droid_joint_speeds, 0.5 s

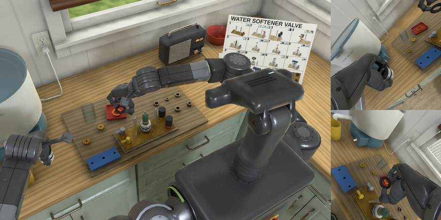R joints 89 12 -86 92 -121 70 -123, 493 97 178, -1 3 -100, 88 47 1, 20, tips 17 23 107, 17 71 107, 6 45 64, -10 42 58, -22 41 52. L joints 123 89 -116 119 -101 62 -155, 410 389 198, 0 -1 -100, -99 14 0, 34, tips 15 -22 124, 24 -71 125, 6 -72 125, -10 -43 56, -22 -42 51. Torso joints 357. Base. Camera -178 337 994, 55 -36 -75, -50 -87 5

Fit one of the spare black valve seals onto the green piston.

[-0.08, 0.53, 0.02, 0.40, 0.21, -0.21, -0.54, 0.95, 0.000, 0.000, 0.000, 0.000, 0.000, 0.000, 0.000, 0.000, 0.000, 0.000, 0.000, 0.000, 0.000, 0.000, 0.000, 0.00, 0.01, 0.00, -0.01, 0.01, -0.01, -0.02, 0.79, 0.001, 0.002, 0.000, 0.000, 0.000, 0.000, 0.000, 0.002, -0.002, 0.000, 0.000, 0.000, 0.000, 0.000, 0.000, 0.000, 0.000, 0.000, 0.000]
